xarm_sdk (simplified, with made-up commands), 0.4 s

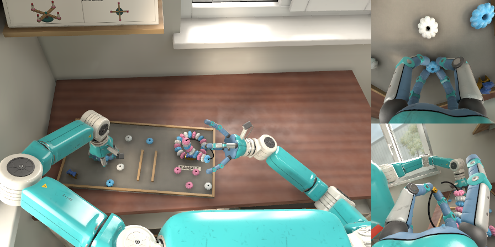R 389 74 199, -18 92 35, 39 40 -83, 6, tips 0 -9 123, 75 0 122, 0 10 123, -75 0 122. L 450 420 20, 1 0 -100, -99 -14 -1, 21, tips 0 17 123, 18 0 122, 0 -18 122, -18 0 122. Base. Camera -138 196 1080, 57 -5 -82, -3 -100 4
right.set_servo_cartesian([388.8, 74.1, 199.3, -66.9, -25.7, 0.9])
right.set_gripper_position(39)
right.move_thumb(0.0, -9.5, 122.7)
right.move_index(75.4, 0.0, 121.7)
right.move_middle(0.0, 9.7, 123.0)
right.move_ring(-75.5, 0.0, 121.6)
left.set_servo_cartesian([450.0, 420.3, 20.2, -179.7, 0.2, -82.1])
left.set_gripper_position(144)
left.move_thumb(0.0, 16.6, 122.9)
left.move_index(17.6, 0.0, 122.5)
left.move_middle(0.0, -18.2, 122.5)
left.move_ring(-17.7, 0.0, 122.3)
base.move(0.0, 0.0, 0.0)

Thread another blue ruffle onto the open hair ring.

right.set_servo_cartesian([388.9, 74.4, 199.5, -66.9, -25.7, 0.9])
right.set_gripper_position(0)
right.move_thumb(0.0, -3.0, 119.3)
right.move_index(74.8, 0.0, 121.7)
right.move_middle(0.0, 0.6, 118.4)
right.move_ring(-75.0, 0.0, 122.1)
left.set_servo_cartesian([447.8, 397.8, 80.8, -190.3, -11.9, -80.9])
left.set_gripper_position(38)
left.move_thumb(0.0, 11.9, 121.2)
left.move_index(13.0, 0.0, 120.2)
left.move_middle(0.0, -12.9, 120.3)
left.move_ring(-12.6, 0.0, 120.0)
